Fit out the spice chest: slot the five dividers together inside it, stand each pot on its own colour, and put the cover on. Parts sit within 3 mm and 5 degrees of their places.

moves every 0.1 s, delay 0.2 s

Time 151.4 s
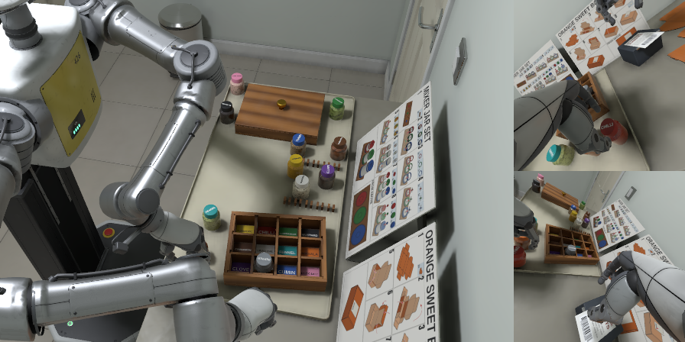C550 R496730346499600500570500572032t513517634i516584635m507547580r489544572e395663326 L462755395506600499400506508034t513484634i517414635m507453580r489457571e468677471

L499513501i500505500
L499507501t501497500i500505500
L499502502i500505500
Lt501497500i500505500
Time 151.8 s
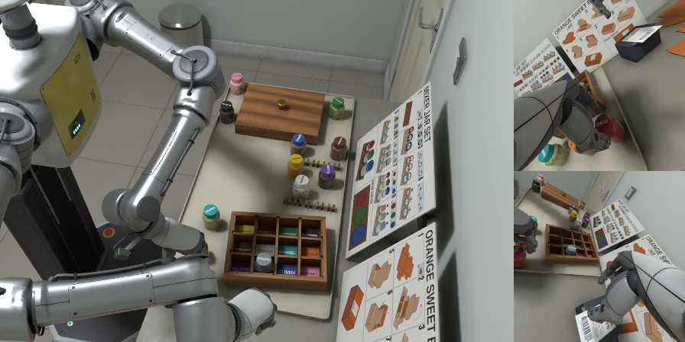C550 R496730346499600500570500572032t513517634i516584635m507547580r489544572e395663326 L462762395506600500401506509027t514480634i516420635m507453580r489457571e467680471

L500499501t501497500i500505500
Lt501496500i500505500
L499499501i500505500
Lt500500501i500501500
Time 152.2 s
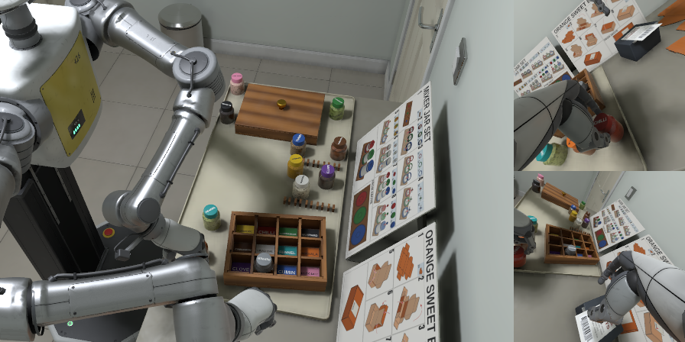C550 R496730346499600500570500572032t513517634i516584635m507547580r489544572e395663326 L462762395506600500401507509021t514477634i517426636m507453580r489457571e467680471

Lt500495499i500507498m500500499r500500499
L499497501t501488497i502513496m500500497r500500497
L500492502t501482496i502517495m500500496
L504476504t501483496r500500497
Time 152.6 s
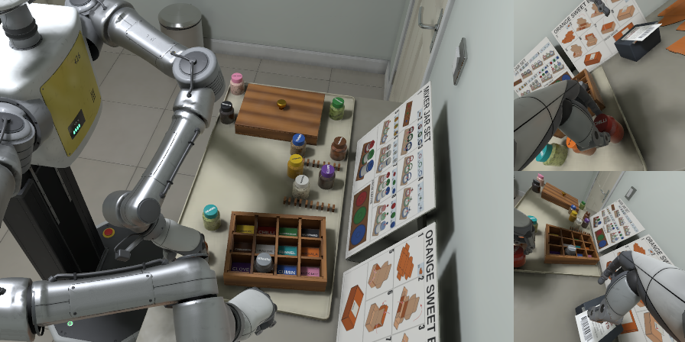C550 R496730346499600500570500572032t513517634i516584635m507547580r489544572e395663326 L462762395506600500401506509019t514476634i516428635m507453579r489457571e467680471

L510463509t501483496m500500497r500500497
L526462522t501483496m500500497r500500497e520479527
L543469533t501483496m500500497r500500497
L554479541t501483496i503516495m500500497r500499497
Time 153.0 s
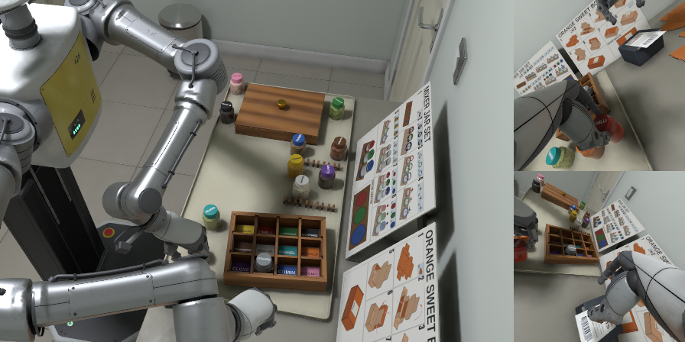C550 R496730346499600500570500572032t513517634i516584635m507547580r489544572e395663326 L465751397507600499401507509018t514475634i516429635m507453575r489457567e472672477

L556487542t501483496m500500497r500499497
L555494543t501483496m500500497r500499497
L554498541t501483496m500500497
L547504536t501483496m500499497r500499498
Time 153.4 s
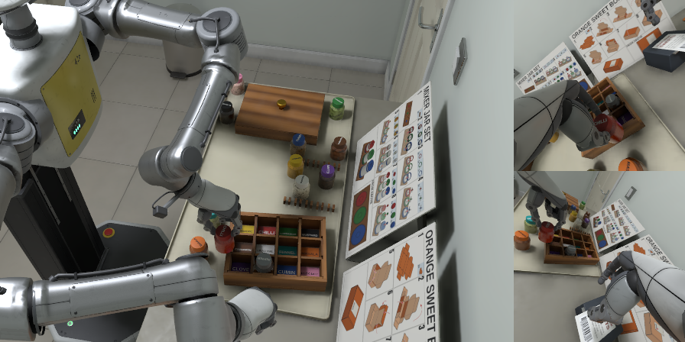C550 R496730346499600500570500572032t513517634i516584635m507547580r489544572e395663326 L488744413506600499401506509018t514475634i517429635m507453571r489456563e483667498

L538508530t501483496
L522507518t501483496r500498499
L508504507t501483496
Lt501483496
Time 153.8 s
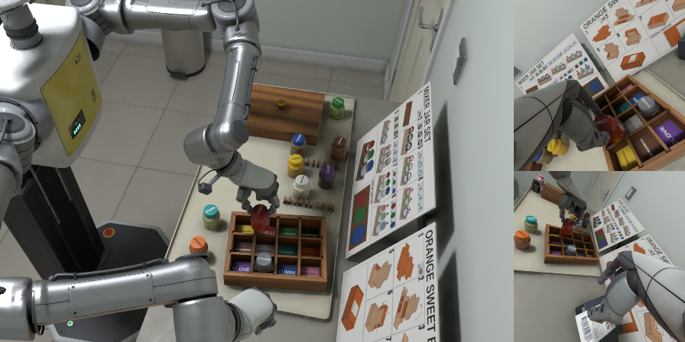C550 R496730346499600500570500572032t513517634i516584635m507547580r489544572e395663325 L506746427506600499401506509018t514475634i517429635m507452568r489455561e487667512

Lt501483496
Lt501483496
Lt501483496
L499499502t501483496
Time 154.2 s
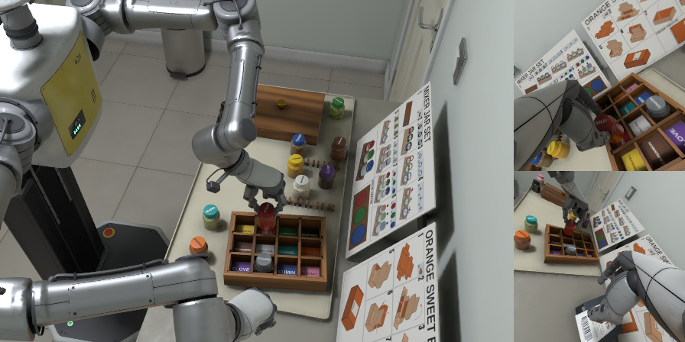C550 R496730345499600500570500572032t513517634i516584635m507547580r489544572e395663326 L507747427506600500401506509018t514475634i517429635m507452568r489453560e487668512

L500503502500500501500t501483496
L500508502500500502500t501483496
L500514502500500502500t501483496
L500518502t501483496i502516496
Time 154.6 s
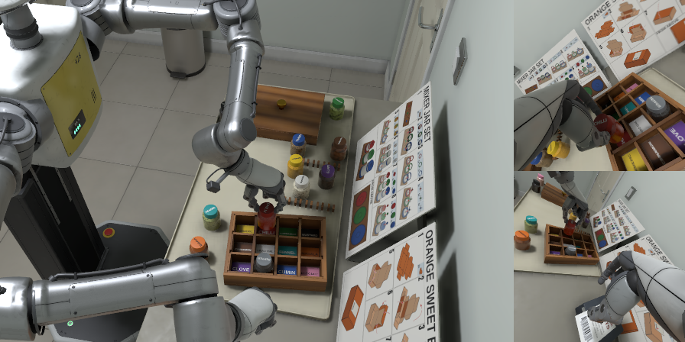C550 R496730346499600500570500572032t513517634i516584635m507547580r489544572e395663326 L507748428505600500401505509018t514475634i517429635m507452568r489453560e488669512

L499520502t501483496
L499519501t501483496e500517496
Re503500501 L499514501t501483496i502516495e501515498
L499508501t501483496
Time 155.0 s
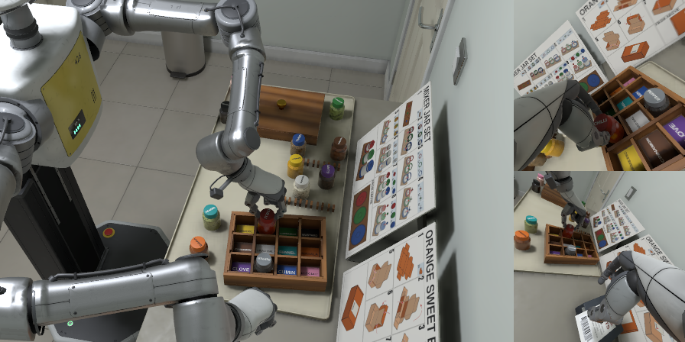C550 R496730346499600500570500572032t513517634i516584635m507547580r489544572e395663326 L507756428504600500400504509018t514475634i517429636m507452568r489453560e488674512

L499502501t501483496
Lt501483496
Lt501482496
Lt501482496
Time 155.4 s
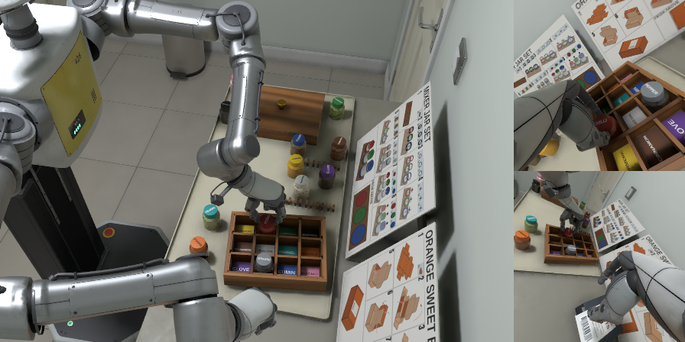C550 R496730346499600500570500572032t513517634i516584635m507547580r489544572e395662326 L507760428504600500400504509018t514475634i517430635m507452568r489453560e488677511

Lt501487497i502512497
L499500502t500496499i500504499
Lt500501500i500499500
hold
L499499501i500499500
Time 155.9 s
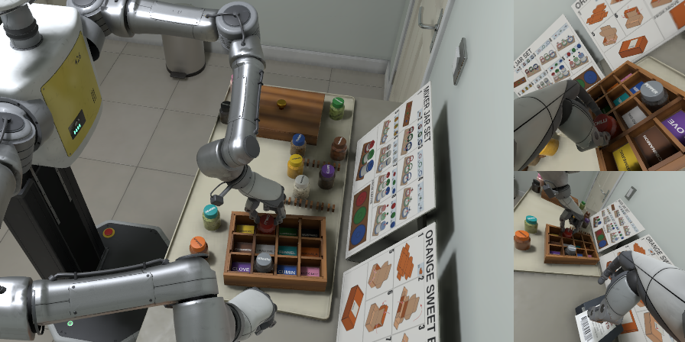C550 R496730346499600500570500572032t513517634i516584635m507547580r489544572e395662326 L507760428504600500400504509020t514476634i517429635m507452568r489453560e488677511

L499498501t500501500i500499500
L499496501t500503500i500497500
L499488501t499507500i500491500m500501504r500501503
L497480502t499509500i500488500m500501506r500501505
L488477504t499506500m500500506r500501506
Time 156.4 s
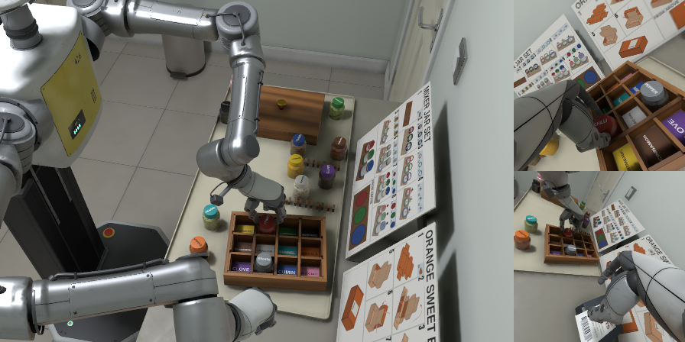C550 R496730346499600500570500572032t513517634i516584635m507547580r489544572e395662326 L507759428504600500400504509024t514479634i517426636m507452568r489453560e488676512

L475481507t500502500m499500507r500501506
L460489511t500499500m499500506r500501505
L450495514500500499500m500501505r500502504
L445502515t500499500
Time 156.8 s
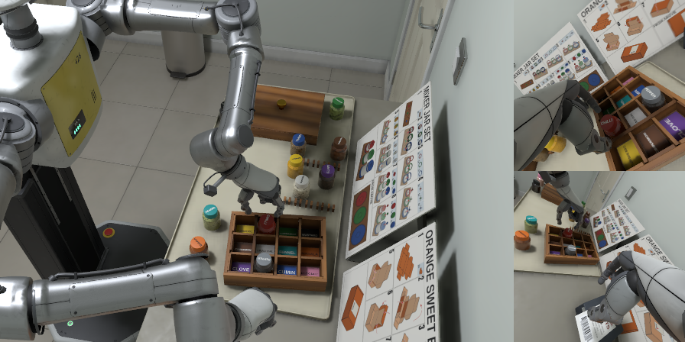C550 R496730346499600500570500572032t513517634i516584635m507547580r489544572e395662326 L500751430504600499400504509036t513486634i517415636m507453576r489455568e488670513

L445506515m500500501
L453509513501500500500r500500501
L464510511e498512488
L478508507
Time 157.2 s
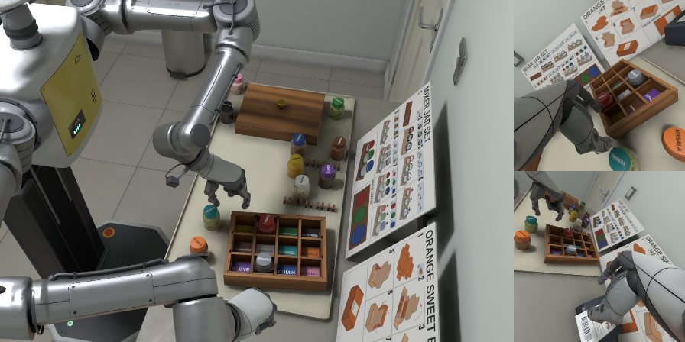C550 R496730346499600500570500572032t513517634i516584635m507547580r489544572e395662326 L479752435506600499401506509034t513484634i517415636m507453580r489457571e487670509

L490504503500500500500
hold
L499500501
hold
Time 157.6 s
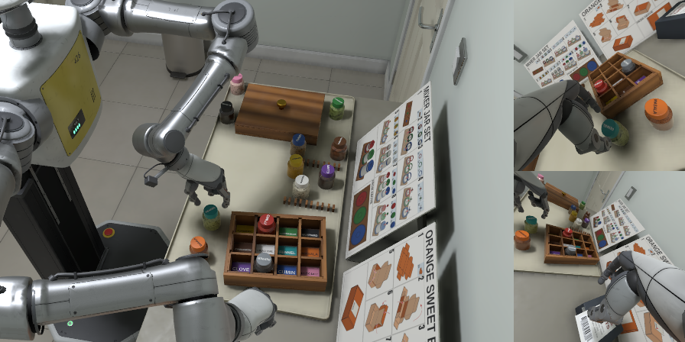C550 R496730346499600500570500572032t513517634i516584635m507547580r489544572e395662326 L471755437506600499401506509034t513484634i517415636m507453580r489456571e486672506

hold
L499507501t501498500i500504500
L498514500t501496500i500505500
L498515500i500505500
L499512501t501497500i500505500
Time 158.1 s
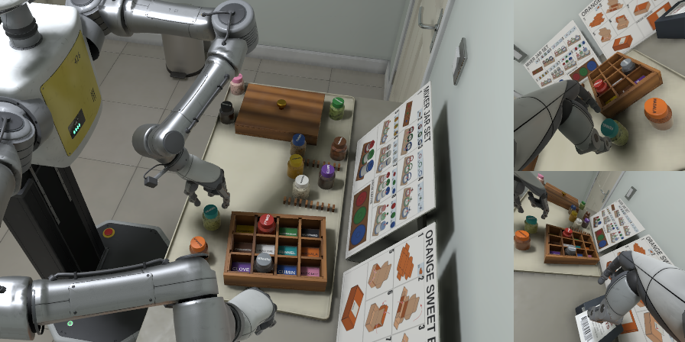C550 R496730346499600500570500572032t513517634i516584635m507547580r489544572e395662326 L471757437506600499401506509032t513484634i517417636m507453580r489456571e486675506

L499508502t501497500i500505500
L499503501i499505500
Lt501496500i500506500
L499499501i500506500
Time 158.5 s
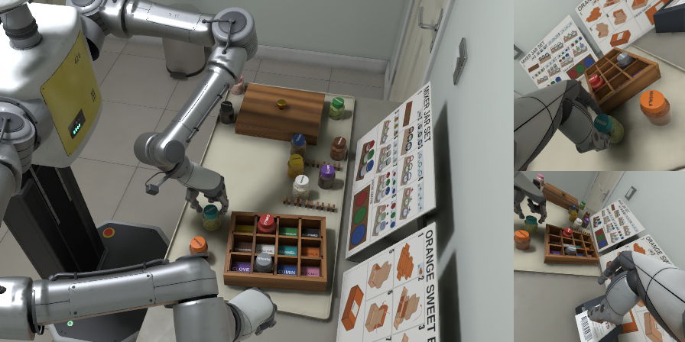C550 R496730346499600500570500572032t513517634i516584635m507547580r489544572e395662326 L471762437506600499401506509025t514479634i517423636m507453580r489456571e486677505

Lt501496500i500506499
Lt501496500i500506499
Lt500498500i500504499
Lt500491499i501510498m500500498r500500498
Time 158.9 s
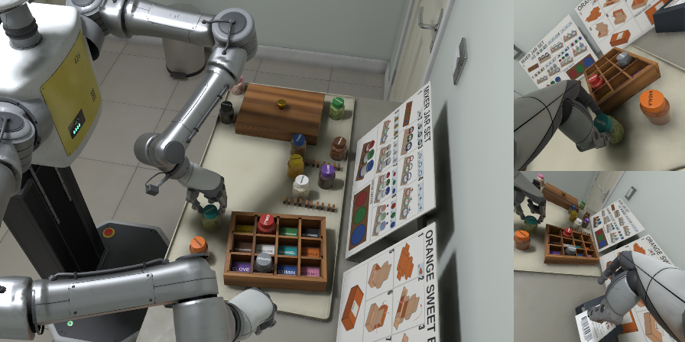C550 R496730346499600500570500572032t513517634i516584635m507547580r489544572e395662326 L471762437506600499401506509020t514476634i516428636m507453580r489456571e486677505

L499497501t501485497i502516496m500500496r500500497
L499492501t501483496i502517495r500500497
L501479500t502481496i503518495m500500497r500500497
L505466498t502481496m500500497r500500497
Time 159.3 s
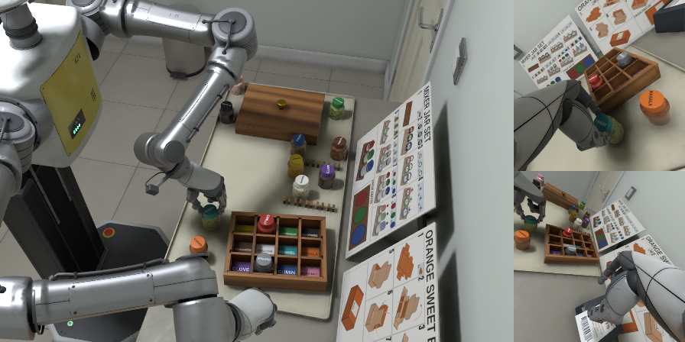C550 R496730346499600500570500572032t513517634i516584635m507547580r489544572e395662326 L471761437506600499401506509018t514476634i516430635m507453577r489456569e486676505

L517458493t501481496m500500497r500500497
L531458486t501481495m500500497r500500497
L543467479t502481495m500500497r500499497
L550478476t502481495m500500497r500499497
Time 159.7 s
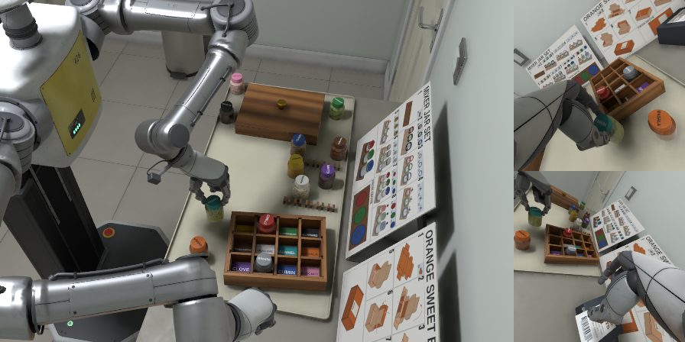C550 R496730346499600500570500572032t513517634i516584635m507547580r489544572e395662326 L478745434506600499401506509018t514475634i517430636m507453573r489456565e486665508

L553487474t501482496m500500497r500499497e500504498
L554494474t501482496m500499497
L554503474t502482496r500499498
L552509475t502482495r499498499
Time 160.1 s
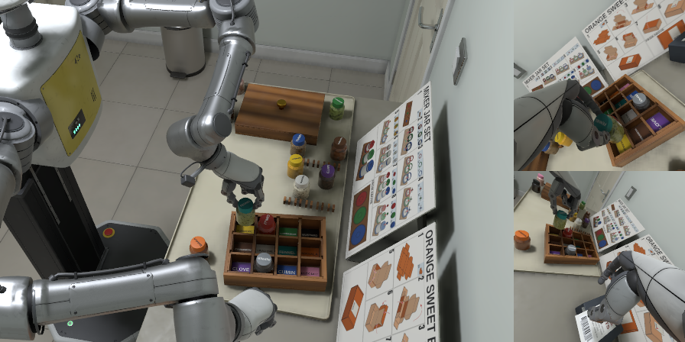C550 R496730346499600500570500572032t513517634i516584635m507547580r489544572e395662326 L500739422505600500401505509018t514475634i517430636m507453569r489455561e486665508

L542515480t502482495m500499499
L530518486t502482495
L516515493t502482496
L505508498t502482496
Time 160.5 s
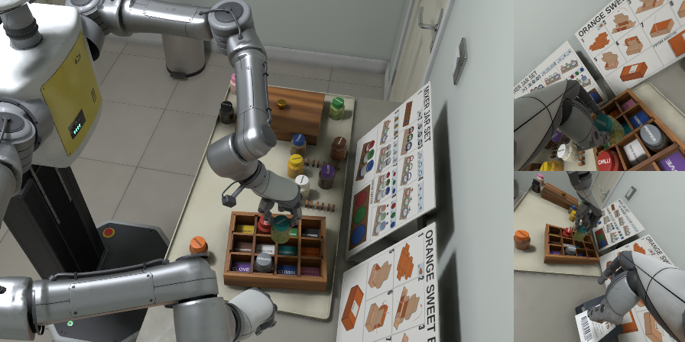C550 R496730346499600500570500572032t513517634i516584635m507547580r489544572e395662326 L518745413505600500401505509018t514475634i517430636m507451568r489453560e485671501

Lt502482496
Lt502482496
Lt502482496
Lt502482496
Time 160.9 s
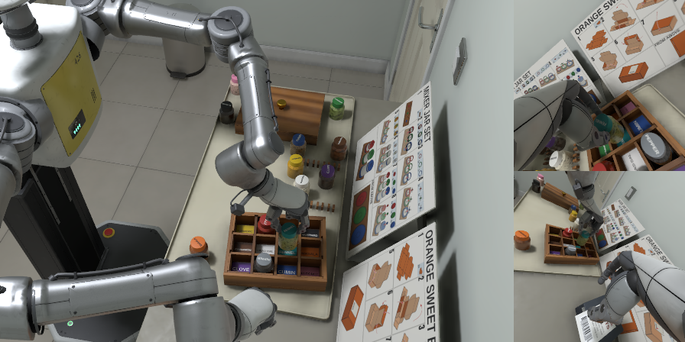C550 R496730346499600500570500572032t513517634i516584635m507547580r489544572e395662326 L520747413506600499401506509018t514475634i517430636m507451567r488453560e484673500

Lt502482496
Lt502482496
L499501502t502482496
L500505503t502482496
L501511503499500501500t502482496
L500516502t502482496
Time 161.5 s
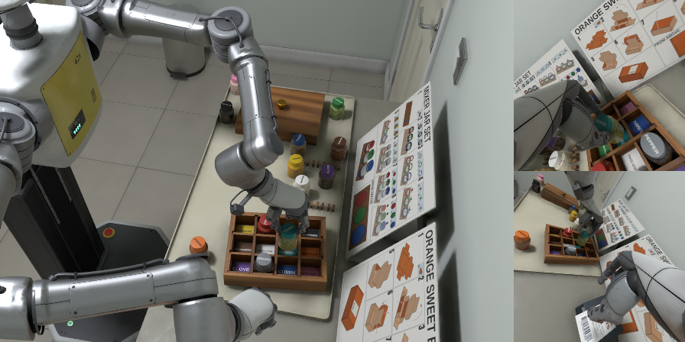C550 R496730346499600500570500572032t513517634i516584635m507547580r489544572e395662326 L520748413506600499401506509018t514475634i517430636m507451567r488453560e484674500

L500519501t502482496
L499519501t502482496
L499516502t502482496
L498511502t502482496
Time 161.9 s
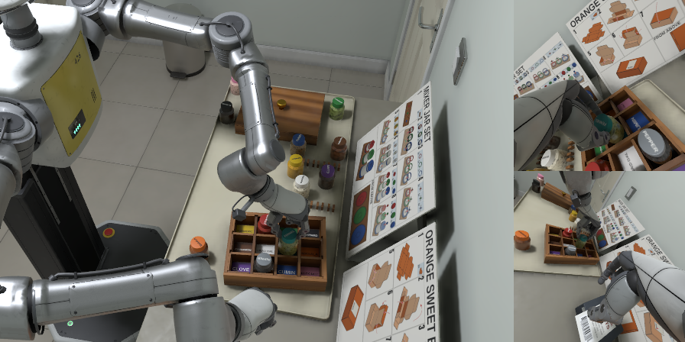C550 R496730346499600500570500572032t513517634i516584635m507547580r489544572e395662326 L521755413505600499401505509018t514475634i517430636m507451567r488453560e484679499

L499506501t502482496
Lt502482496
hold
hold
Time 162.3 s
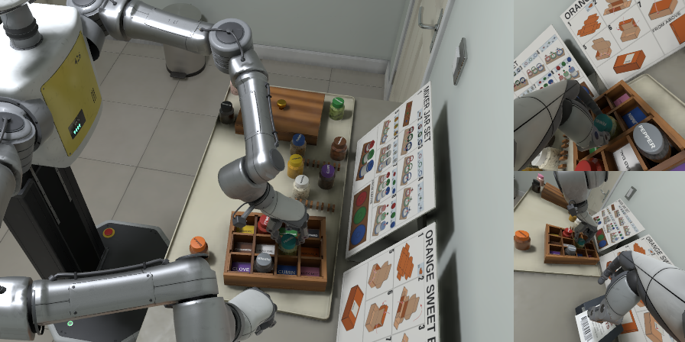C550 R496730346499600500570500572032t513517634i516584635m507547580r489544572e395662326 L520760413505600499401505509018t514475634i517430636m507451567r488453560e484681499

L499499502t501491499i501509498
L499500502t500499500i500501500
Lt500501500i500499500
hold
L499498501i500499500
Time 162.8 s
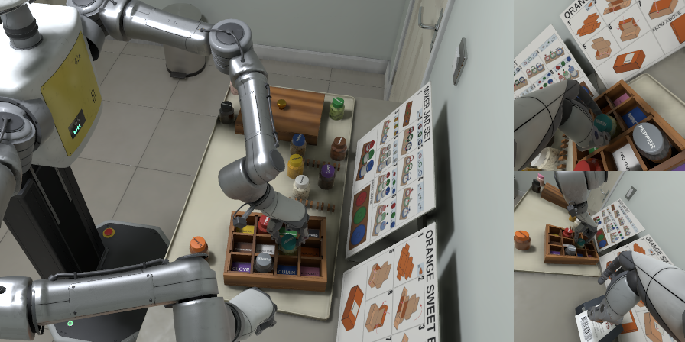C550 R496730346499600500570500572032t513517634i516584635m507547580r489544572e395662326 L520760413505600499401505509021t514477634i517428636m507451567r488453560e484681499

L499495501t500501500i500499500
L499487501t499505500i500495500m500500501
L499480503t499508499i500489499m500501506r500502505
L501480513500502500500t499509500i500488500r500501505
L505483526501504500500t499505500i499492500m500500506r500501506
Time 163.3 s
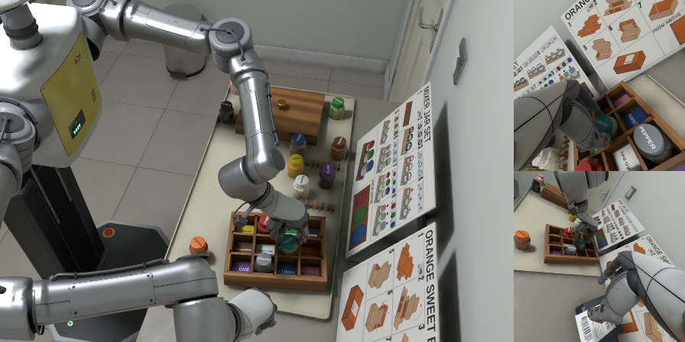C550 R496730346499600500570500572032t513517634i516584635m507547580r489544572e395662326 L520757413505600498401505509026t514480634i517425636m507451568r488453560e484678500

L509490542501506500500t500501500m500500506r501501506e512494542
L511494553500508500500t500498500m500501506
L512498559500509500500r500501504
L512499559500509500500m500501502r500501502
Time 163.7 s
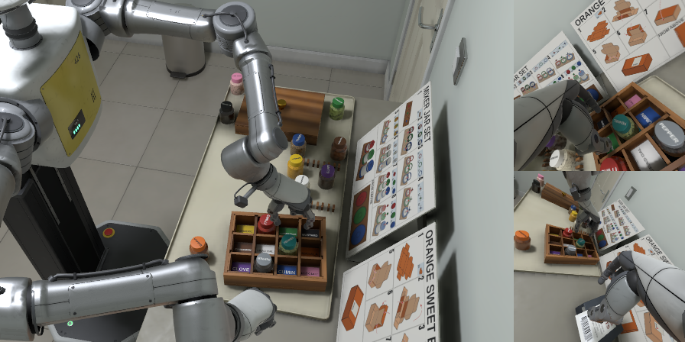C550 R496730346499600500570500572032t513517634i516584635m507547580r489544572e395662326 L523751425505600499401506515036t513486634i516415636m507452577r489456569e489674517

L512502558500509500500m500500501
L511503555500508500500
L510507548500507500500
L507509537500505501500
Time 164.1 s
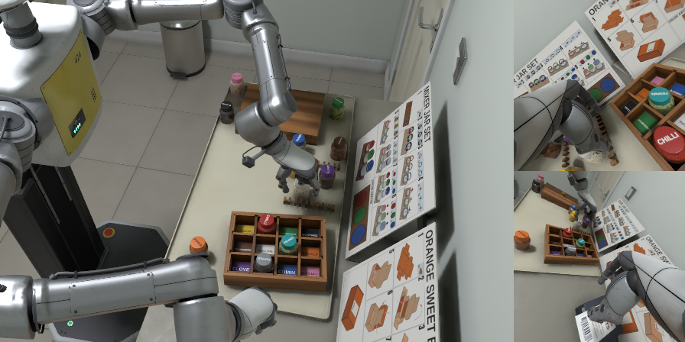C550 R496730346499600500570500572032t513517634i516584635m507547580r489544572e395662326 L529752449506600498404507528034t513484634i516415636m507453580r489457571e490671543

L504508521501503501500
L501504508
hold
hold
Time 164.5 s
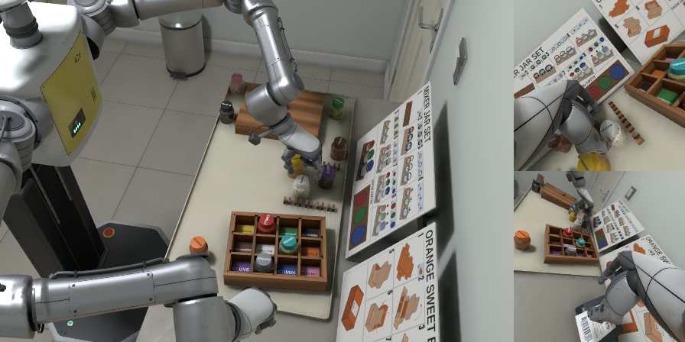C550 R496730346499600500570500572032t513517634i516584635m507547580r489544572e395662326 L531755462505600498406506535034t513484634i516415636m507453580r489457571e488672552

hold
hold
L498506502499500499500t500498500i500505499
L497513501t501496500i500506499
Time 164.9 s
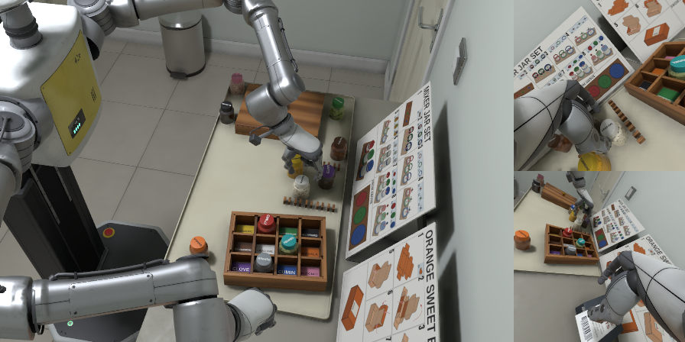C550 R496730346499600500570500572032t513517634i516584635m507547580r489544572e395662326 L531755462505600498406506535034t513484634i516415636m507453580r489457571e488672552

L497515501
L499512501t501497500i500504500
L499507501t501497500i500504500
L499503501
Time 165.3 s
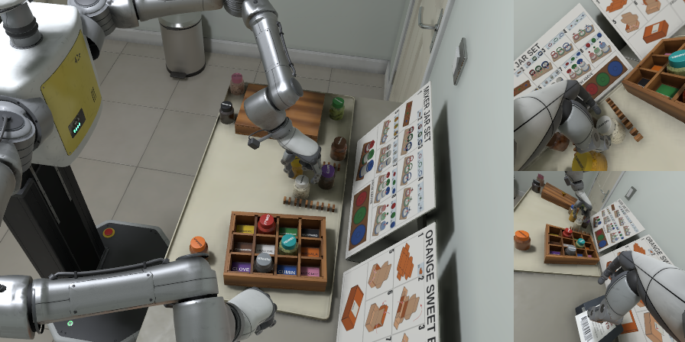C550 R496730346499600500570500572032t513517634i516584635m507547580r489544572e395662326 L531760462506600498406506535028t513481634i516420635m507453580r489457571e489676551

Lt501496500i500504500
Lt501496500
Lt501496500i500503500
Lt501496500i500504500
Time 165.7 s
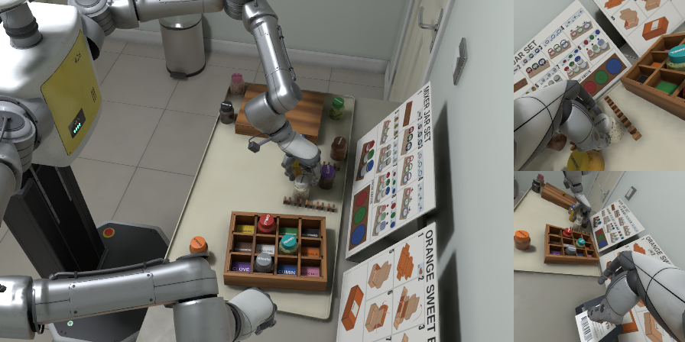C550 R496730346499600500570500572032t513517634i516584635m507547580r489544572e395662326 L531762462506600498406507535022t514477634i516424635m507453580r489457571e489676551

Lt501496500
Lt500498500i500501500
L499496501t500492498i501507498m500500498r500500498
L499492501t501486496i502514496m500500496r500500497
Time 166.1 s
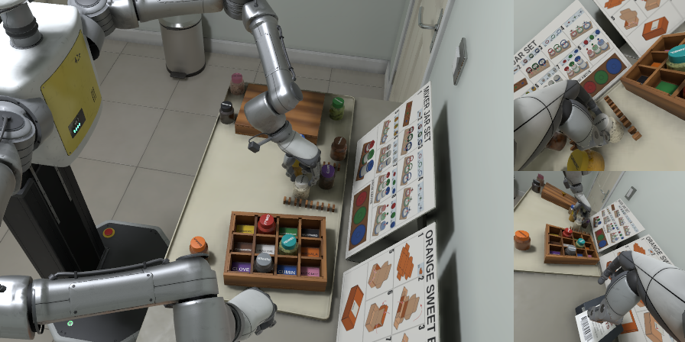C550 R496730346499600500570500572032t513517634i516584635m507547580r489544572e395662326 L531762462506600498406507535019t514475634i516426635m507453580r489457571e489676551

L497479498t501484496i502516496r500500497
L494467493500501500500t501483496i502516496m500500497r500500497
L487462478500504500500t501484497m500500497r500500497
L480466463500506500500t501484496m500500497r500500497
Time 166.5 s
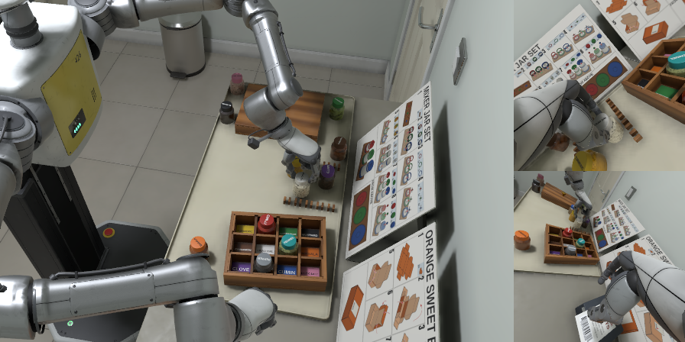C550 R496730346499600500570500572032t513517634i516584635m507547580r489544572e395662326 L530754461506600498407507535017t515473634i517428635m507453576r489457568e488672551

L474473452500508500500t501484496m500500497r500500497
L472479450500508500500t501484496m500500497r500499497
L472483449500508500500t501484496m500500497r500499497
L472487449500508500500t501484496m500500497r500499497
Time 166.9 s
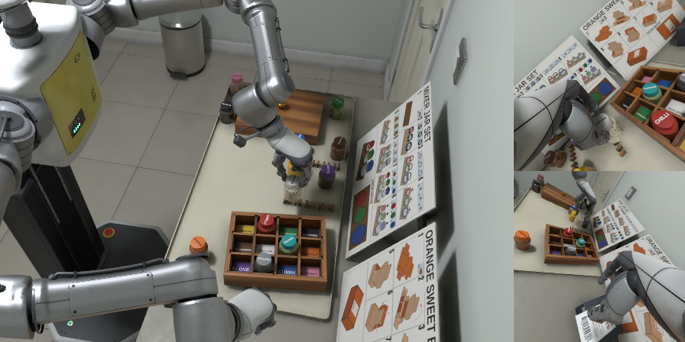C550 R496730345499600500570500572032t513517634i516584635m507547580r489544572e395662326 L521743442506600497411506545017t515473634i517427635m507453572r489456564e489666539

L471494448500509500500t501484496m500499497r500499498
L472500450499508500500t501484496
L479512463499506500500t501484496r500498499
L487521478499504500500t501484496
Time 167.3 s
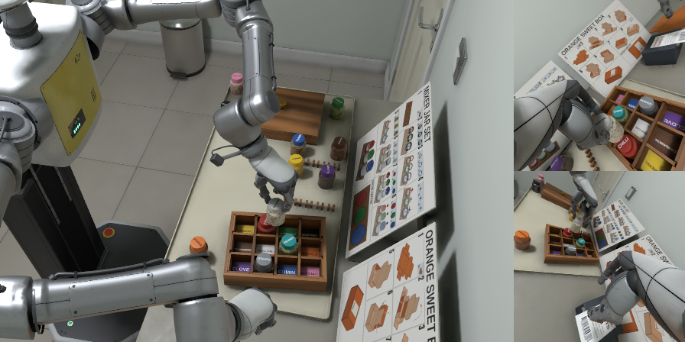C550 R496730346499600500570500572032t513517634i516584635m507547580r489544572e395662326 L509740420505600497417506555017t515473634i517427635m507452568r489455561e489666520

L494519492t501484496
L498509500t501484496
Lt501484496
Lt501484496
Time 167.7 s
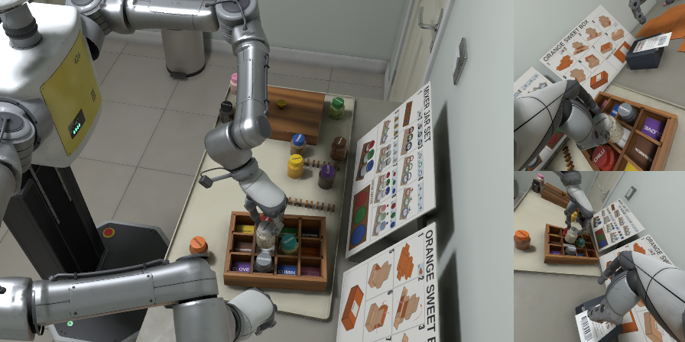C550 R496730346499600500570500572032t513517634i516584635m507547580r489544572e395662326 L506747414505600497418506558017t515473634i517427635m507452568r489453560e488670514

Lt501484496
Lt501484496
Re502506501 L499499501t501484496
L499503501499500500500t501484496
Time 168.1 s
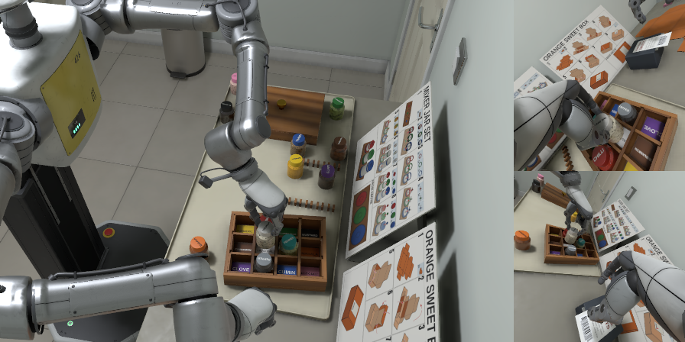C550 R496730346499600500570500572032t513517634i516584635m507547580r489544572e395662326 L506747414505600496419506558017t515473634i517427635m507452568r489453560e488671514

L499507501498500501500t501484496
L499512501t501484496
L498518502t501484496
L498520501t501484496
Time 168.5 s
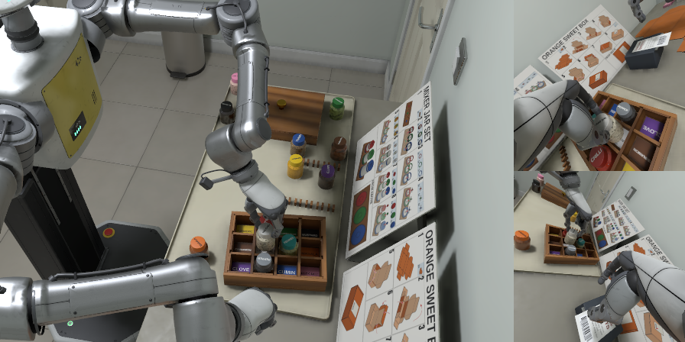C550 R496730346499600500570500572032t513517634i516584635m507547580r489544572e395663326 L506750414504600495418506557017t515473634i517427635m507452568r489453560e488674515

L499518501t501484496
L500514502t501484496
L499509502t501484496
Lt501484496
